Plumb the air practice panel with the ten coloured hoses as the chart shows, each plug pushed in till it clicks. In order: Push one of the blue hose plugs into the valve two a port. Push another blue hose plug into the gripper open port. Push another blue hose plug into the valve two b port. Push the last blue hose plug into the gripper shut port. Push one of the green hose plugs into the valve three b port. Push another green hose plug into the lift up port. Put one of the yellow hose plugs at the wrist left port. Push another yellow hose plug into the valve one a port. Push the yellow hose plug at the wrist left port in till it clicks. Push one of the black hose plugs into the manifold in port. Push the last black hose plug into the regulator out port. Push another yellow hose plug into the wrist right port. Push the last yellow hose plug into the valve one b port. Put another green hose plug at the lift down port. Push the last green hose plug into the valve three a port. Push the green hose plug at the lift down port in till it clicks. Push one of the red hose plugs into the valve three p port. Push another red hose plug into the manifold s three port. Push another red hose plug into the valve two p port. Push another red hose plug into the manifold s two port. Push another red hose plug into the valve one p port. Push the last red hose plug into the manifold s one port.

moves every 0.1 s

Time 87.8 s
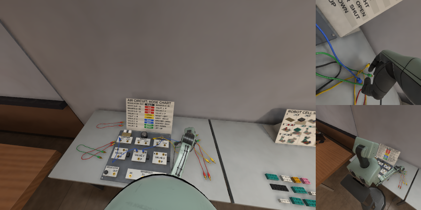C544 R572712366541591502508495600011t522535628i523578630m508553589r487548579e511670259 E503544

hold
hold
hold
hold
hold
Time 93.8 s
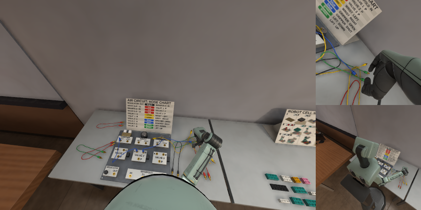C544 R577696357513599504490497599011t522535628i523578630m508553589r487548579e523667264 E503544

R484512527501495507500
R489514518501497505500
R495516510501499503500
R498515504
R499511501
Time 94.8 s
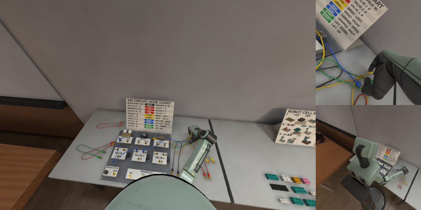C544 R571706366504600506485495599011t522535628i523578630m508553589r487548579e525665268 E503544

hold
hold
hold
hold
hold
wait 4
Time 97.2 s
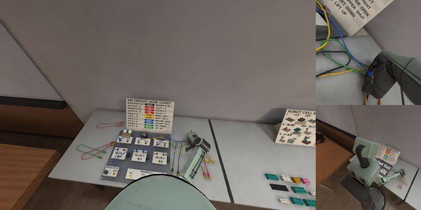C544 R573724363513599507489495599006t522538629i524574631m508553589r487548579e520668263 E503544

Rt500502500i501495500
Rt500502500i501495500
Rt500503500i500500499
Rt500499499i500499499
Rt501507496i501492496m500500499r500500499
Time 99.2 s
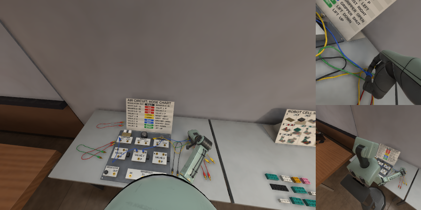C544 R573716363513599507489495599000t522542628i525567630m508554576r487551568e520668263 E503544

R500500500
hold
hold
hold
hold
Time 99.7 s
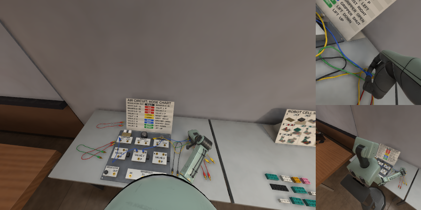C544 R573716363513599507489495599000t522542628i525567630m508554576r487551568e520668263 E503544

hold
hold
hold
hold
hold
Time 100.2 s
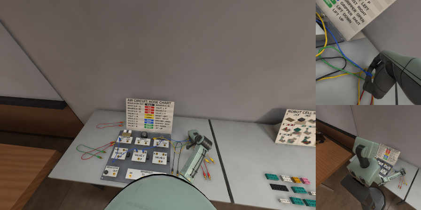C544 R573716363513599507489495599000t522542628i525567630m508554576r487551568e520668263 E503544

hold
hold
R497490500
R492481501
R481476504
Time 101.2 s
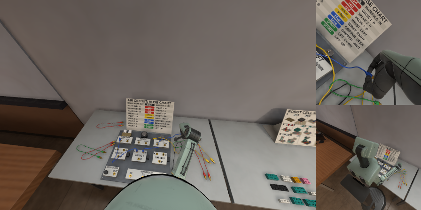C544 R550696368509599508497492600000t522542628i525567630m508554576r487551568e513669261 E503544

R454471509506515513500
R456473508507517514500
R458478506508518515500
R460482505508519515500
R462489502507518514500
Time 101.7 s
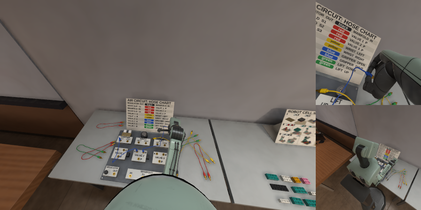C544 R525683372488597522533482593000t522542628i525567630m508554576r487551568e507670255 E503544

R463496500507517514500
R465502498507517514500
R466505497507516513500
R468506497506515512500
R469506497506515512500
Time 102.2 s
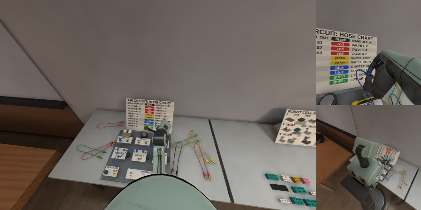C544 R507682373476589539562483577000t522542628i525567630m508554576r487551568e503671245 E503544

R470507497506515512500
R470507496506514512500
R470507496505513511500
R469507497505513511500
R468507497506514511500
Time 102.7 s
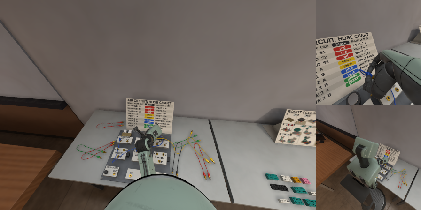C544 R488686371471577557585492553000t522542628i525567630m508554576r487551568e504671241 E503544

R466508496506514512500
R462509496505514512500
R458509496505514511500
R452511495505513511500
R448512494504512510500
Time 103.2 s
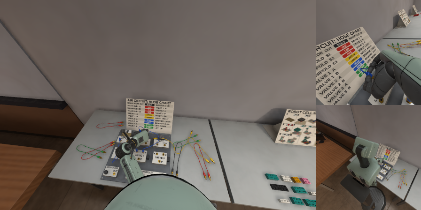C544 R466690369475563573596507528000t522542628i525567630m508554576r487551568e500671247 E503544

R448512495502509507500
R452513496501505505500
R460515496
R468516497
R480518498
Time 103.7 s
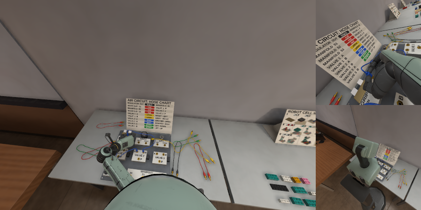C544 R442698367477559578597513518000t522542628i525567630m508554576r487551568e488669256 E503544

R490520499
R497518499t502518490i503482488
R500513499t503519490i503481489
R500507500
hold
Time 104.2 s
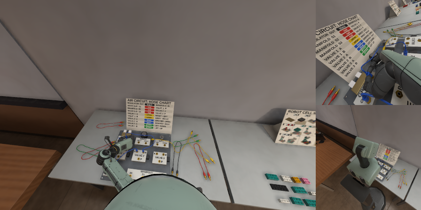C544 R439706367477559577597514519000t521542628i525567630m508554576r487551568e486669257 E503544

R500500500
hold
hold
hold
hold
R500502499500501501500
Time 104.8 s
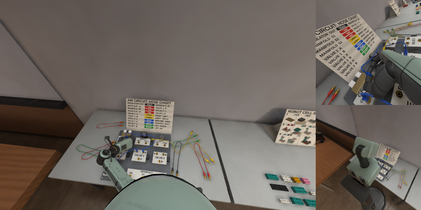C544 R439706367477559577597514519000t521542628i525567630m508554576r487551568e486669257 E503544

R501504497500502502500
R500505498
R500505499
R500505500
R500504500
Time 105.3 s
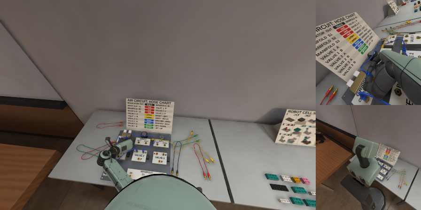C544 R439709366477559577597515517000t521542628i525567630m508554576r487551568e486669257 E503544

R500504500
R500504500
hold
hold
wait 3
Rt502516492i502485491m500500499
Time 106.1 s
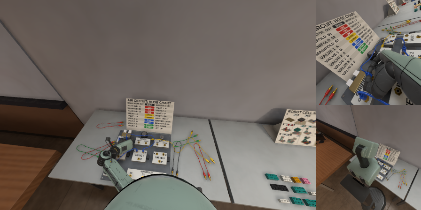C544 R439710366477559577597516517000t522542628i525567630m508554576r487551568e486669257 E503544

R501502497t502513494i502487493
R502502495t502511495i501489494
R502502495t501510496i499491495
R502502496t500509497i498492496
R501503496t500508497
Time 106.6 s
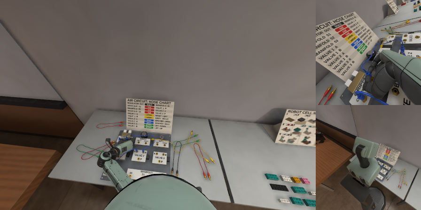C544 R440710364477559577597516517001t523541629i524568631m508554575r487551568e487669256 E503544

Ri501492497
R500504498t500507497i501493497
R500505498
hold
hold
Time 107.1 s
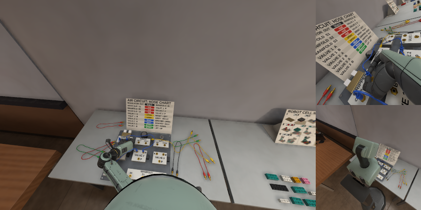C544 R440710364477559578597515517001t522541629i524568631m508554575r487551568e488669256 E503544

hold
R500503499t501511495i502489494m500499502r500500501
R500504498t502518491i504483490
R500506498t502520490i504481488m500500501
R500508498
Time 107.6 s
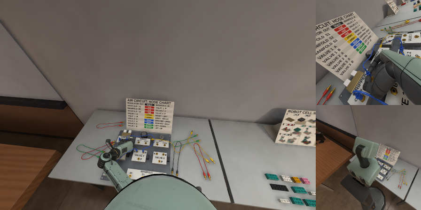C544 R440711364477559578597515517000t522542628i524568631m508553577r487551568e488669255 E503544

R500510498r500500499
R499512498m500500499
R500512498
R500513498
hold
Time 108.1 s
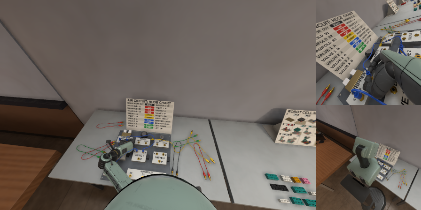C544 R440712364477558578597515517000t522542628i525568631m508554576r487551568e487669256 E503544

hold
hold
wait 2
R500507498t502517492i503483490m500500501r500500501
R500504498t501508496i501493495m500499506r500498505
R500503498t500497501i499505499m500499510r500500508
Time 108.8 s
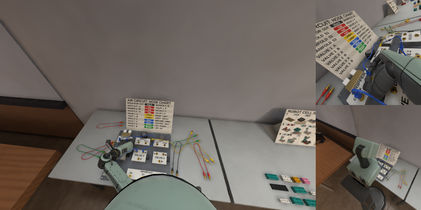C544 R439712364477558578597515517000t522542628i525568631m508554576r487551568e487669256 E503544

R500502498t500493502i499509500m499501509r500498510
R501501497t500493502i498510500m499500508r500498508
R501497498t500494501m500500503
R502489495t500498500i500502500m500500502
R504480492499500500500t500500499m500500501
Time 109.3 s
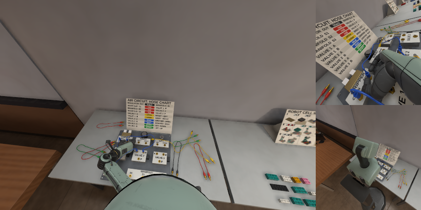C544 R440711362477559577597515517013t522534629i523579630m508553588r487548580e489669254 E503544

R509470490497499498500i500499500
R514463491494498496500
R521462494490496494500
R526463498487494492500
R529467501486492491500
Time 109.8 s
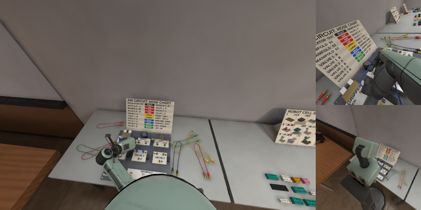C544 R449692357478572566597510522012t522535628i523578630m508553589r487548580e493670252 E503544

R531472503485491492500
R532476505484490492500
R534478506484489492500
R536482506484488493500
R537485505484487494500
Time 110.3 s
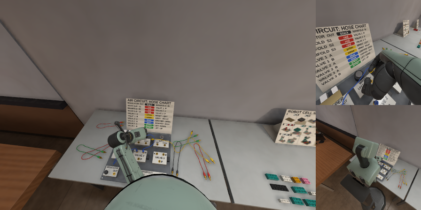C544 R468680358478591536592506540012t522535628i523578630m508553589r487548580e493670258 E503544

R540487505484485495500
R542491506484483495500
R544494506486481496500
R546497506487479497500
R548499505489478498500
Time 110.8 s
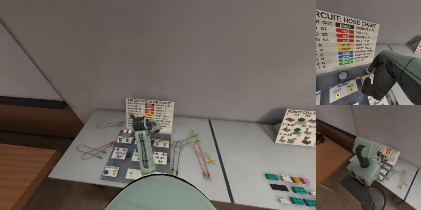C544 R492676359479598501573515566012t522535628i523578630m508553589r487548580e498668269 E503544

R548499505491477499500
R550500505493476498500
R551500504496475498500
R553500504499474498500
R554499503501474498500
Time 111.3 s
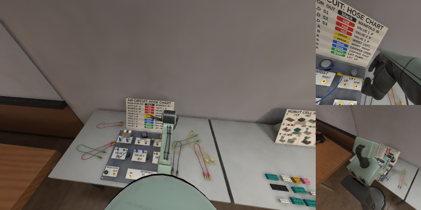C544 R520675361486597481536523590012t522535628i523578630m508553589r487548580e509665276 E503544

R554499502504474496500
R554500502507474494500
R553503501508475493500
R553506501510476491500
R552512500512478489500
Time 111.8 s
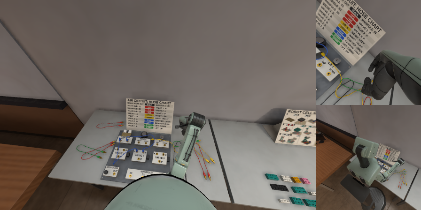C544 R551677362505599491490510599012t522535628i523578630m508553589r487548580e522664276 E503544

R550518500512480488500
R547525499512482487500
R544530499512485486500
R539534500510488486500
R532537500508491488500
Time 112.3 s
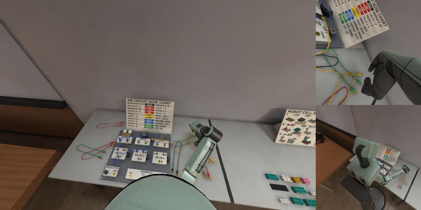C544 R578690364527595517459496591012t522535628i523578630m508553589r487548580e526665268 E503544

R524537500505495492500
R516535500503498495500
R508530500
R502525500
R499518500
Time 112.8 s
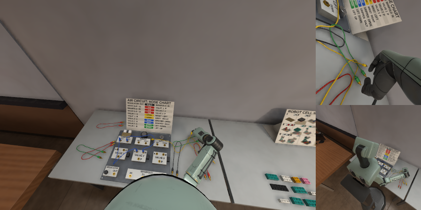C544 R586707364533591523454494589012t522535628i523578630m508553589r487548580e526666265 E503544

R498513500
hold
R499502500500499500500
hold
hold
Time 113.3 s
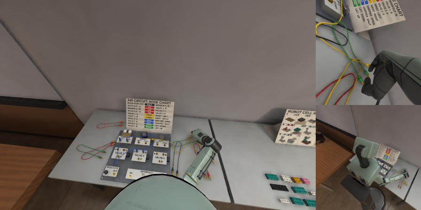C544 R586711364534591524453494588012t522535628i523578630m508553589r487548580e525666265 E503544

hold
R504507502
R509514504500501500500
R510518505
R509518505
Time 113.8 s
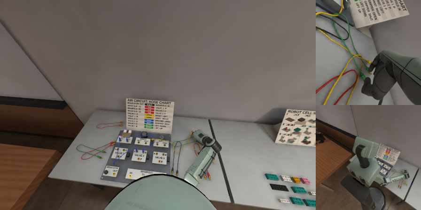C544 R590718366534591523454495589012t522535628i523578630m508553589r487548580e527665266 E503544

R505517503
R502514501
R501511500
R500508500
hold
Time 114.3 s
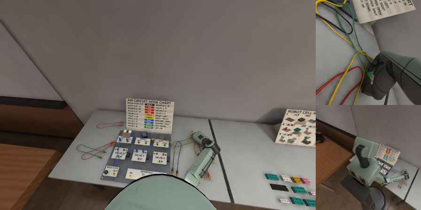C544 R591724366534591523454494589011t522535628i523578630m508553589r487548580e529665268 E503544

hold
Rt500501501i500498500
Rt500504501i500495500
hold
R500503500i501495500
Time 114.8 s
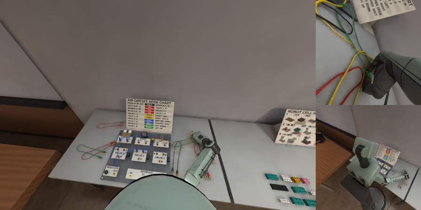C544 R591724366534591523454494589006t522538629i524574630m508553589r487548580e529665268 E503544

R500504500t501502500i501495500
R500505500
R500506500t500501500i500496500
Rt501500500i500498500
R500505499t501507496i501492496m500500498r500501497
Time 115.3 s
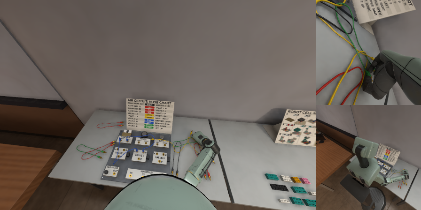C544 R591724367534591524454494589003t522540628i524570630m508553589r487548580e529664268 E503544

R500501499t503514493i503486493m500500496r500500496
R500496499t503517492i503485492
R500489500t503518492i503484492m500500496r500500496
R500485500t502515494i501487494m500500496
R500484500t502510496i501491496r500500497
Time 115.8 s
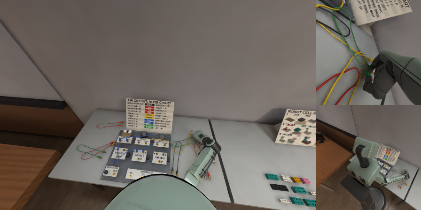C544 R591720366534591523454494589001t521541628i524568630m508553583r487548574e529665268 E503544

R500485500t502508496i501493497m500500496r500501497
R500491500m500500496r500501497
Rr500501497
R500500500m500500497r500501497
hold
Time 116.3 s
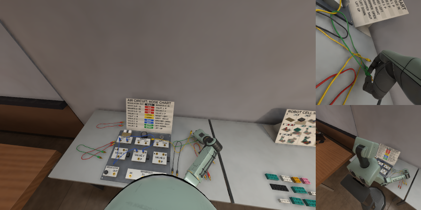C544 R591716366534591523454494589001t522541628i525568630m508553578r487550569e529665267 E503544

Rm500501498r500501498
hold
Rr500502499
hold
hold
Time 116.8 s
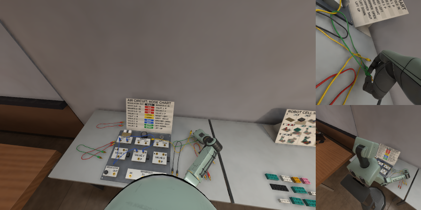C544 R591716366534591523454494589001t522541628i525568630m508554576r487552567e529665267 E503544

hold
hold
hold
hold
hold
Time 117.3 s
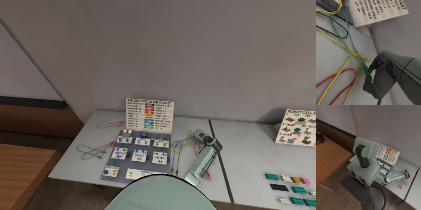C544 R591716366534591523454494589001t522541628i525568630m508554576r487552567e529665267 E503544

hold
hold
hold
hold
R500498500
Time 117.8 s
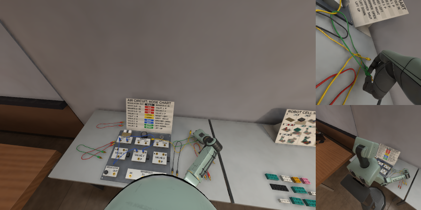C544 R591716366534591523454494589001t522541628i525568630m508554576r487552567e529665267 E503544

R500490500
R499481500
R497471499
R494464498
R492457497501500499500t502509496i502492496
